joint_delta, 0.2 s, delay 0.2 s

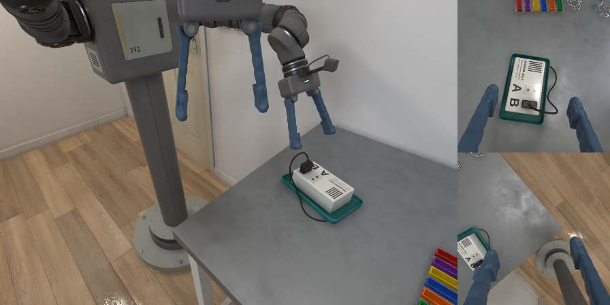R joints 107 17 -92 51 -128 128 19, 675 -165 352, 4 -4 -100, -50 -86 1, 110. L joints 84 33 -85 92 -144 85 26, 689 127 174, 51 -8 -86, -19 -98 -2, 108. Camera 934 -385 511, -60 54 -59, 68 74 -2

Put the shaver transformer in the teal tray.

done
